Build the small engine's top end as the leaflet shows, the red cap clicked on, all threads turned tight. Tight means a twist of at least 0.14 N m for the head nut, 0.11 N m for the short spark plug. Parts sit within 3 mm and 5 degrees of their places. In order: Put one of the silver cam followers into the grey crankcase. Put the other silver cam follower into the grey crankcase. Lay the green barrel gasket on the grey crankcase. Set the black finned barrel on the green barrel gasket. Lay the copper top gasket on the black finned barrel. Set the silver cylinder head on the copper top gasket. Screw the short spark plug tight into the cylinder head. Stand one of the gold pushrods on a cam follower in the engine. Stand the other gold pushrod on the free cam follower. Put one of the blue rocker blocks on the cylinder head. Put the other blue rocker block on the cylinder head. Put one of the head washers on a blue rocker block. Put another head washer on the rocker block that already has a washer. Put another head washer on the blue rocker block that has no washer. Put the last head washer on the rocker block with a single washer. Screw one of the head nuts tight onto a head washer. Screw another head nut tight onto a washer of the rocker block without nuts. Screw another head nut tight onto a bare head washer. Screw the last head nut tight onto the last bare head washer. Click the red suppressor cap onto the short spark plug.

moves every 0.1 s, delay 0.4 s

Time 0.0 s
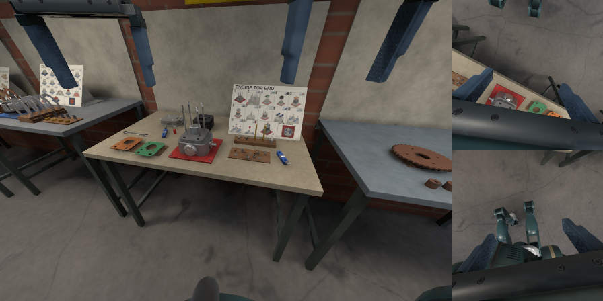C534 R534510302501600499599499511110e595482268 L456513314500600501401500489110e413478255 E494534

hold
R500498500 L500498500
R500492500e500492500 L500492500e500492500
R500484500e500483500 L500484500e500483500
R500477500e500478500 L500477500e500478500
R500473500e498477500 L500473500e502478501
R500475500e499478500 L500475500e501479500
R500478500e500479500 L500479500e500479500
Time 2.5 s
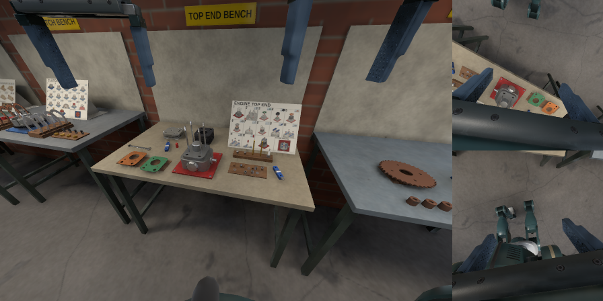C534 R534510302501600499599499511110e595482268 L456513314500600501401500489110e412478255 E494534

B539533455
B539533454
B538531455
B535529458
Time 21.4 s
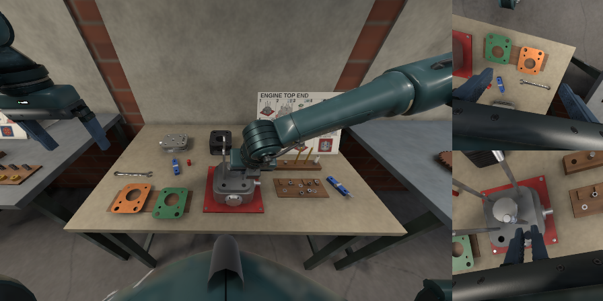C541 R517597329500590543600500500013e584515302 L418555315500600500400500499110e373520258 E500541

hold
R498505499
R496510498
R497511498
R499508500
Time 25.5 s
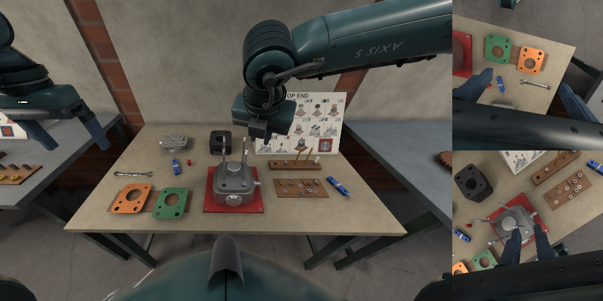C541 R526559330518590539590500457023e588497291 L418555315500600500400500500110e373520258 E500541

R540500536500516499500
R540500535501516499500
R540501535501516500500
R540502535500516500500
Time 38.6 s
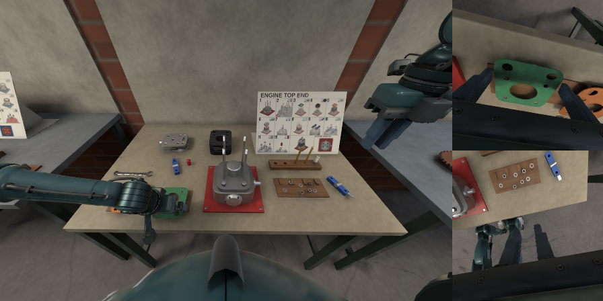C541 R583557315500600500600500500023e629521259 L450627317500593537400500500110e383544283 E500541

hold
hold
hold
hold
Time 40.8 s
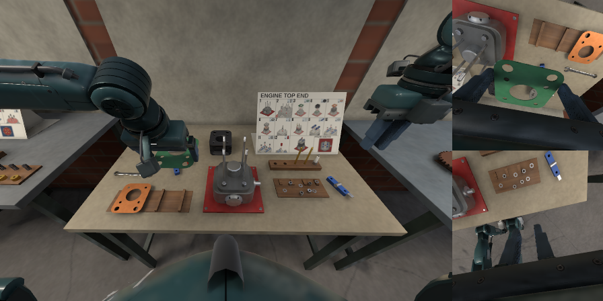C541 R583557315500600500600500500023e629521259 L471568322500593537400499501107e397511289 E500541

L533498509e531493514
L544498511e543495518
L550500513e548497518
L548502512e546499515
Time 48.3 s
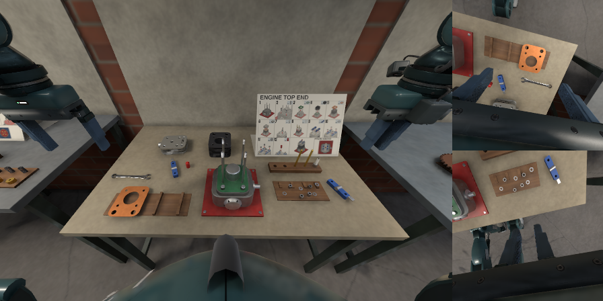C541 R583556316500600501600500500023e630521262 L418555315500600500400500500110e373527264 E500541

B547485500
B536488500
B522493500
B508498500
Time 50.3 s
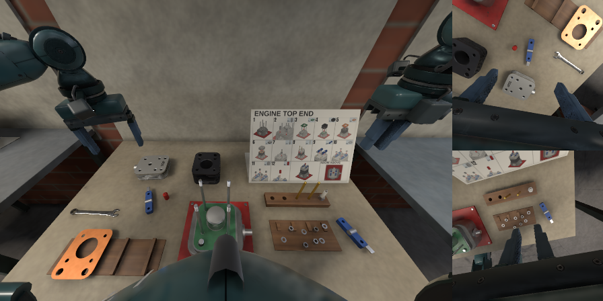C541 R583557315500600500600500500023e629521259 L436569331500600500409500458090e382525279 E500541

L534525530501477500500
L533525530501476500495
L533525529501477500500
L533526529501477500494
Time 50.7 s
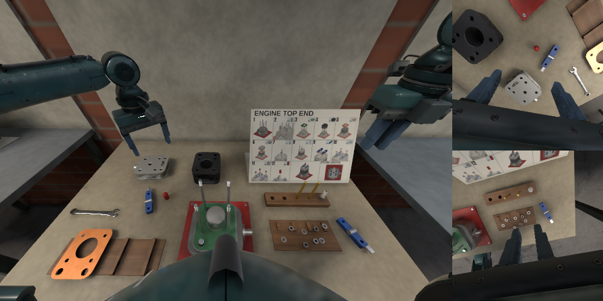C541 R583557315500600500600500500023e629521259 L449578342500600499426499433080e395526293 E500541

L533526529501477500500e542511521
L533527529500477500500e545513518
L532528528501482500500e547517516
L529530526501489500500e545520511
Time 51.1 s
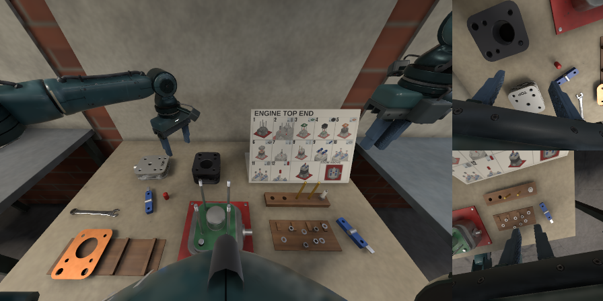C541 R583556315500600500600500500023e629521259 L463589354500600500453500412070e411531304 E500541

L520527519501495500500
L512522512501499500497
L505513506501500500497
L501504502
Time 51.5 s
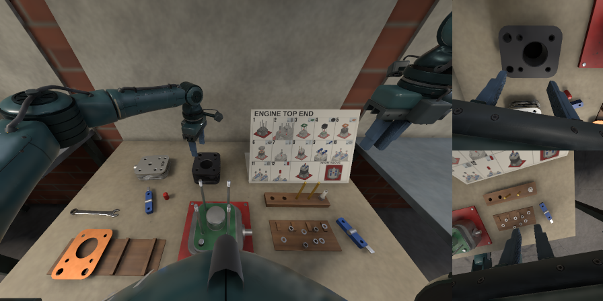C541 R583556315500600500600500500023e629521259 L479602367500600499482499402068e431537310 E500541

hold
hold
hold
hold
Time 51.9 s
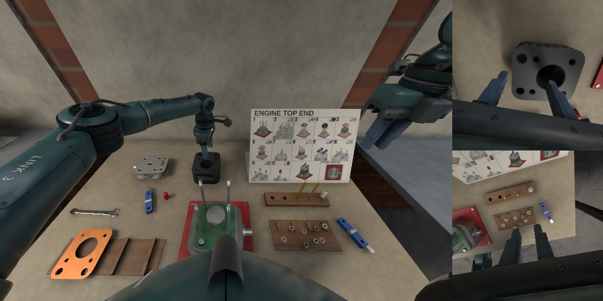C541 R583556315500600500600500500023e629521259 L482608370500600500484500401065e437542311 E500541

L502510502
L503519504
L503523502
L501521501
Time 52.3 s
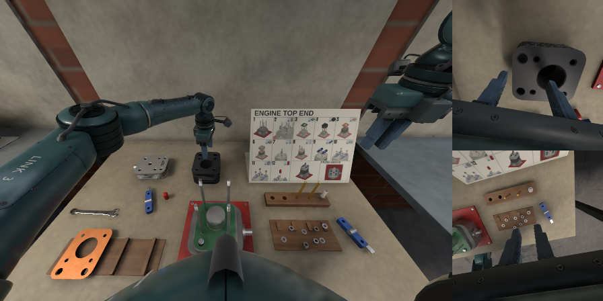C541 R583556315500600500600500500023e629521259 L482608370500600500484500401065e437541311 E500541

L500517500
L500512500
L500506500
hold
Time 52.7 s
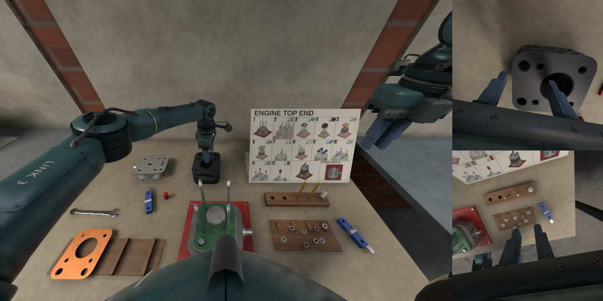C541 R583556315500600500600500500023e629521259 L483617371500600500484500401065e440547311 E500541

hold
L500500500500500500460
L500500500500500500460
L500500500500500500460
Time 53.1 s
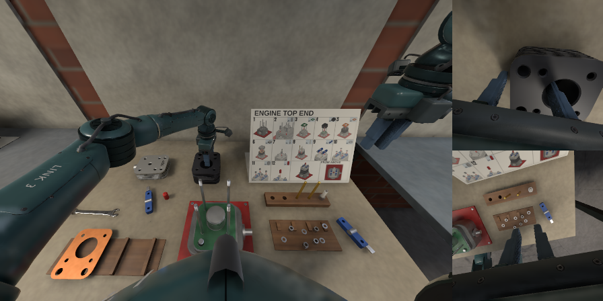C541 R583556315500600500600500500023e629521259 L483620371500600500484500401065e441549311 E500541

L500500500500500500460
L500500500500500500490
L499500500500500500490
L499500500500500500490
hold
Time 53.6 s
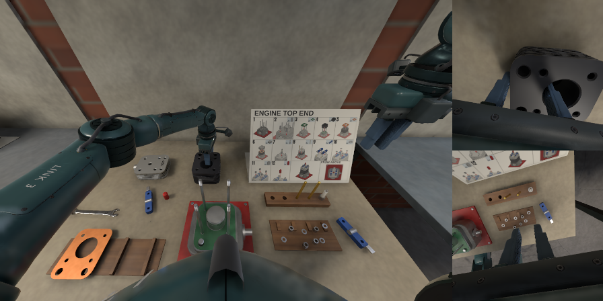C541 R583556315500600500600500500023e629521259 L483620371500600500484500401052e441549311 E500541

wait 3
L499489500500502500500
L499479500500504500500
L500468501500510500500
L501463499499517500500e498480501
L502458498498520500500e497477500
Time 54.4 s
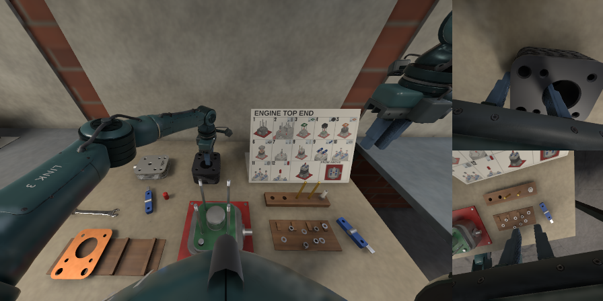C541 R583556315500600500600500500023e629521258 L483619371500600501482501402051e440549311 E500541

L501460497499520500500e496479500
L501465495498519500500e498483500
L500484494498518500460e496492499
L500495497499511500500e497496499
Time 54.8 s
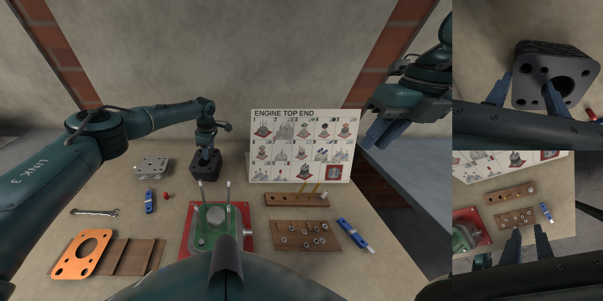C541 R583557315500600500600500500023e629521259 L483609371500600501462501407052e437542311 E500541

L500500499500504500500
hold
hold
L500500500
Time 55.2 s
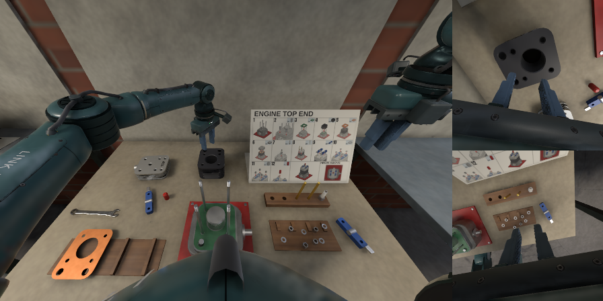C541 R583557315500600500600500500023e629521259 L483599370500600500442500419031e436537311 E500541

L500500500500501500500
L500501498499514499500
L500503497498531498500
L500504496496541497500
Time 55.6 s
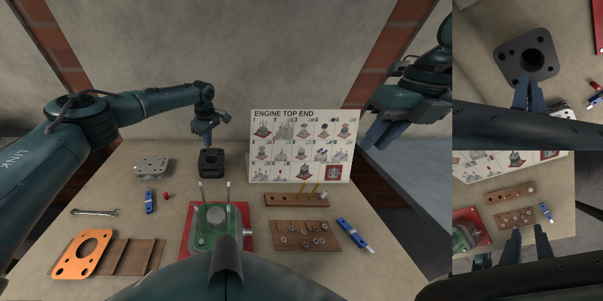C541 R583557315500600500600500500023e629521259 L483599370501600500441500419000e436537311 E500541

L500504495496543498500
L500504495495543498500e509503500
L499504495495542499500
L499503496496542500500
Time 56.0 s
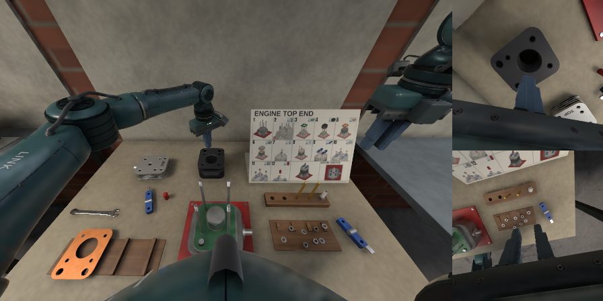C541 R583557315500600500600500500023e629521259 L483600368503600495412500453000e436539311 E500541

L499504496496543500500
L498504496495543501500
L498504496495543502500
L498503497496543503500e512498500
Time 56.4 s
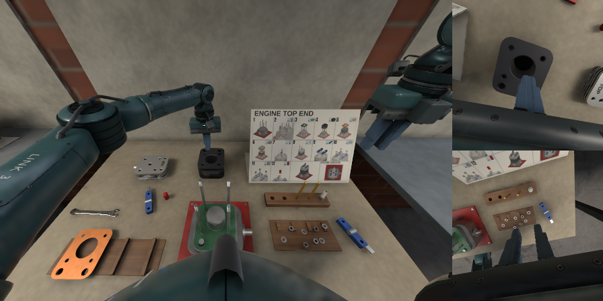C541 R583557315500600500600500500023e629521259 L483601367500599489400500506000e440541311 E500541

L497503497497543503500
L497503498497543504500
L497504498497543504500
L498503499498543504500e494496500
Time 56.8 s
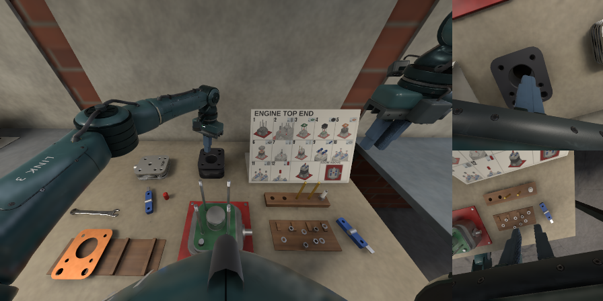C541 R583557315500600500600500500023e629521259 L482603365487598486429500570000e445542311 E500541

L498503499499542504500
L499503500500542505500
L499504500501543505500e487491500
L499503500501543504500
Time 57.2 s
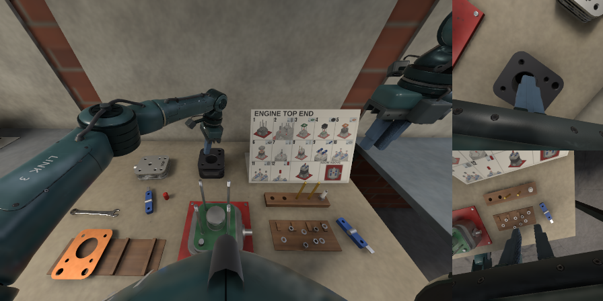C541 R583557315500600500600500500023e629521259 L481605364475597496484500599000e445541311 E500541

L499503500501542504500
L501503501502542503500
L502504501503542503500e478493497
L502503500504542503500e476493496
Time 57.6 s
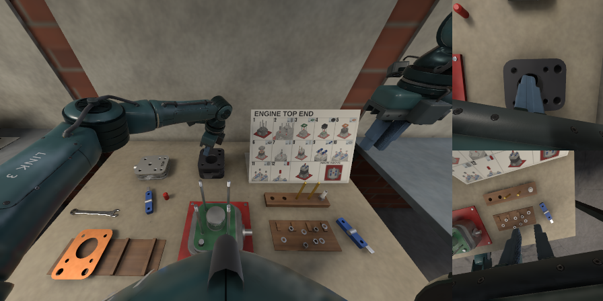C541 R583557315500600500600500500023e629521259 L480606364471595512539500592000e439537311 E500541

L503503499504543502500
L504504499504543501500
L504503499504542500500e472497492
L504503498504541500500
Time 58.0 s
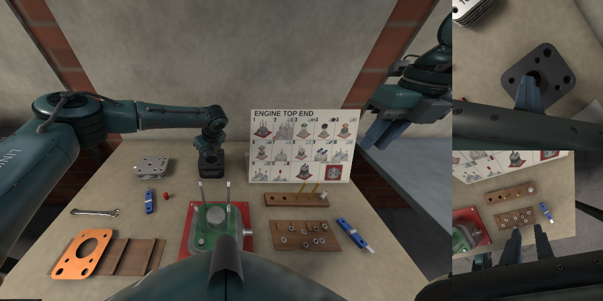C541 R583557315500600500600500500023e629521259 L481607365480592532585500552000e429535310 E500541

L504503497504540500500
R500500500 L504503498503531499500
L502501499502519499500
L502501499501512499500
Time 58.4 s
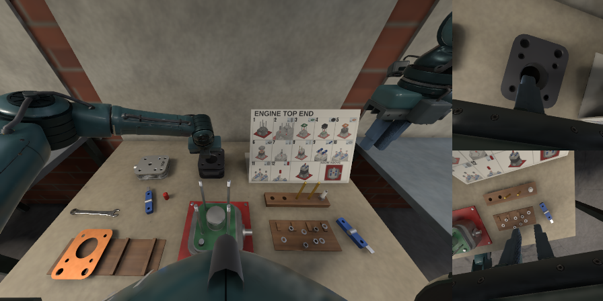C541 R583557315500600500600500500023e629521259 L483608364504590544600500492000e417534307 E500541

L501501499501509499500
L500501499501506500500
L500500500
hold
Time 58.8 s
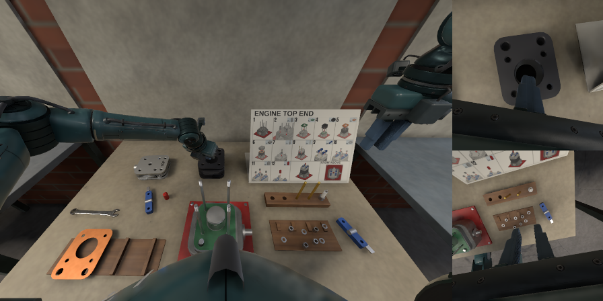C541 R583557315500600500600500500023e629521259 L484609363520588543590500457000e411536304 E500541

hold
L502508505
L505515509500500499500
L505518510
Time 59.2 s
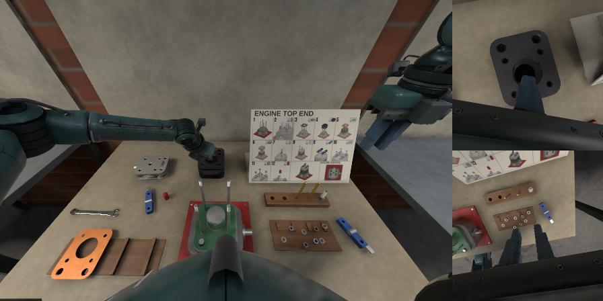C541 R583557315500600500600500500023e629521259 L484609363522588543589500454000e410536304 E500541

L504517508
L503515506
L502513504e507503503
L499507498e501500500
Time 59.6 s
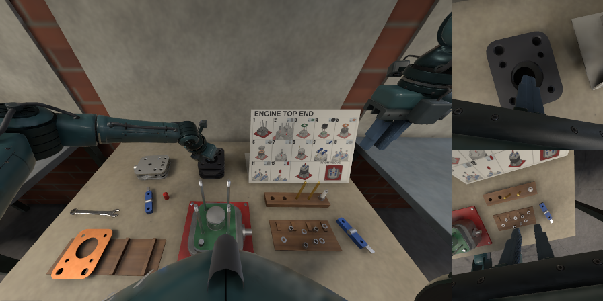C541 R583557315500600500600500500023e629521259 L486614366523588542589499454000e413540305 E500541

L495502491
L493500485
L491501481
L488502476
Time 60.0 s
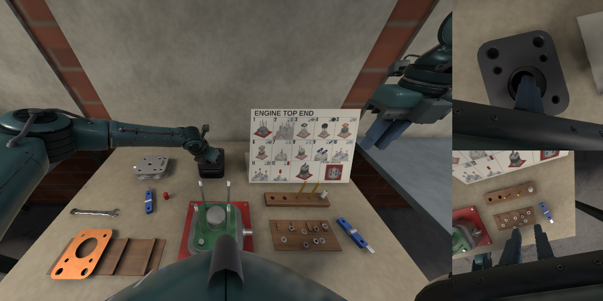C541 R583557315500600500600500500023e629521259 L486619367523588542589499454000e415542306 E500541

L485503471
L484504469
L484504469
L486504473
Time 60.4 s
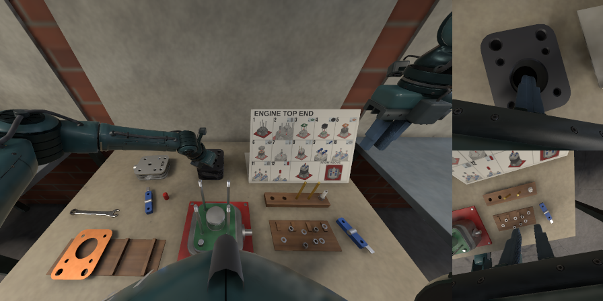C541 R583557315500600500600500500023e629521259 L483619361523587544589500454000e409541303 E500541

L487505475
L490506482
L494507489
hold
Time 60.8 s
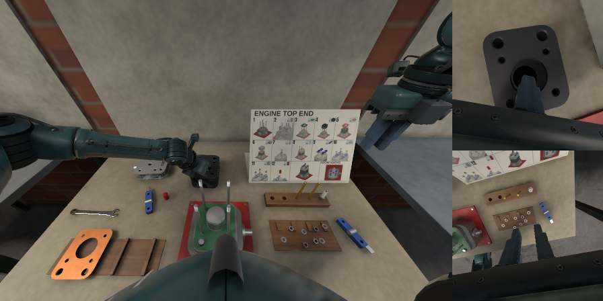C541 R583557315500600500600500500023e629521259 L478618351523587544589500454000e401540299 E500541

hold
hold
L497504496
L496501494
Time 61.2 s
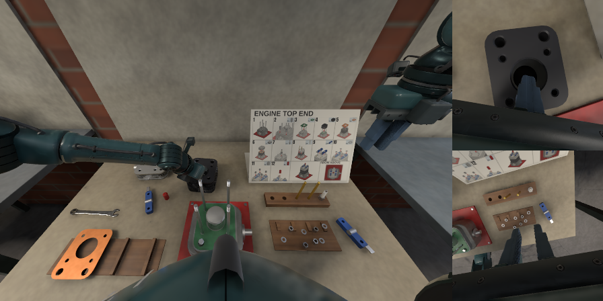C541 R583557315500600500600500500023e629521259 L476618347523587544589500454000e399540298 E500541

L494490490
L493480488498497501509
L493479492496486502500
L494487499494474503516e514489509
L496493505492467503500e523492515
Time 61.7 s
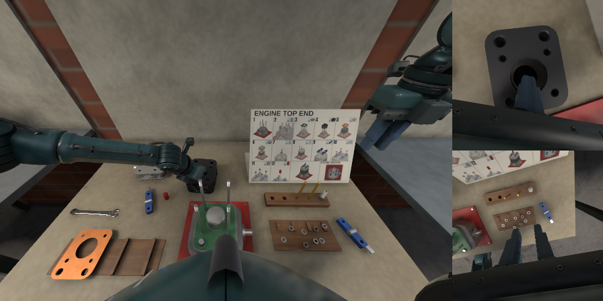C541 R583557315500600500600500500023e629521259 L475617345523587543589500454000e398539296 E500541

L497495508492463502508e526496516
L497496508491462501500e526500515
L497498507491462500509e525501513
L498497508492461498500
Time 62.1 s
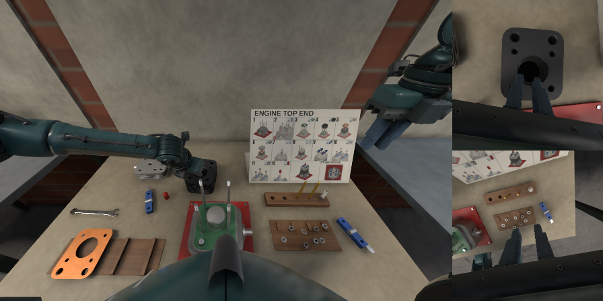C541 R583557315500600500600500500023e629521259 L472610345503592540600500492020e402535299 E500541

L499497507493461497509
L500498507493462496500
L501498507494462495509
L501498508495462494500e510505504
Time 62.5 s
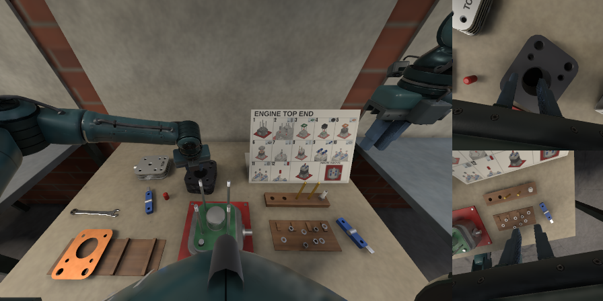C541 R583557315500600500600500500023e629521259 L471609348487596526591501541033e412535304 E500541

L501499508495462493509e508503503
L502499509497462492500
L502499509498462492508
L502500510499463492500
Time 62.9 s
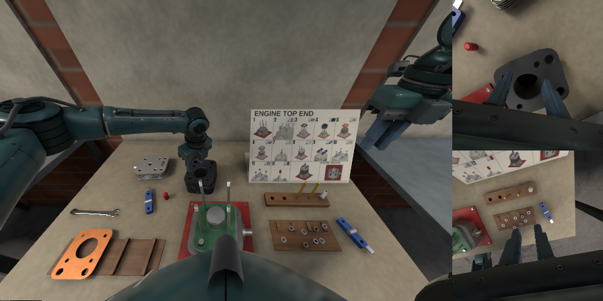C541 R583557315500600500600500500023e629521259 L471608351485598508555502583050e417538307 E500541

L502502510500466493500
L502507510501479496500
L501511509
L501509506
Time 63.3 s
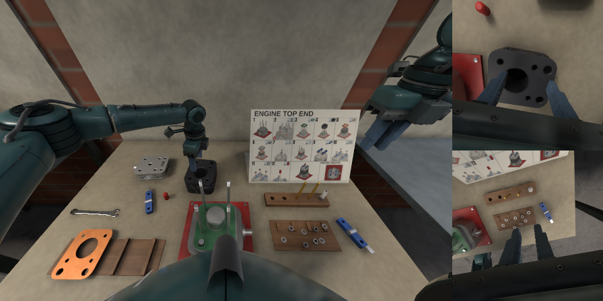C541 R583557315500600500600500500023e629521259 L473608355497600498496502600067e418540307 E500541

hold
hold
hold
L504504504501507499500e505499502
